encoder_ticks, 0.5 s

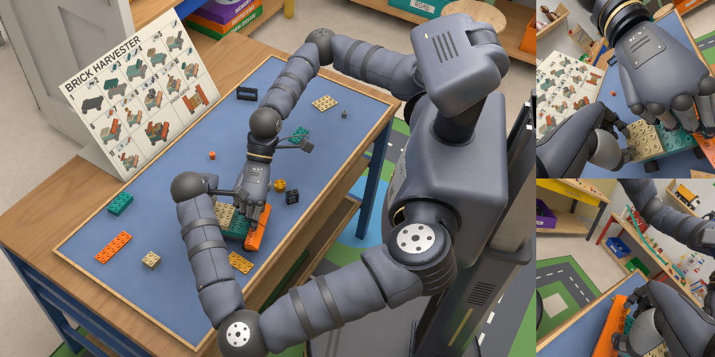R joints 79 32 -88 113 89 -47 -12, 409 45 834, 0 12 -99, 0 99 12, 28, tips 15 17 124, 15 77 126, 6 44 74, -10 40 66, -21 39 60. L joints 69 35 -68 97 88 -67 -25, 522 51 837, 1 0 -100, -18 98 0, 7, tips 14 -31 124, 16 -63 125, 7 -44 74, -10 -41 66, -21 -39 59. Torso joints 567. Base. Camera 191 772 1859, 17 -63 -76, -97 -25 0
2952,2415,1042,3334,3059,1517,1906,28,15,17,124,15,77,126,6,44,74,-10,40,66,-21,39,60,2829,2449,1279,3152,3048,1285,1769,7,14,-31,124,16,-63,125,7,-44,74,-10,-41,66,-21,-39,59,567,0,0,2048

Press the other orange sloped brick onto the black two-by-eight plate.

2927,2411,1030,3317,3047,1531,1887,29,15,16,125,15,77,126,6,44,74,-10,40,67,-21,39,59,2822,2448,1278,3142,3052,1288,1758,10,15,-29,125,15,-63,125,7,-44,74,-10,-41,66,-21,-39,59,566,0,0,2048
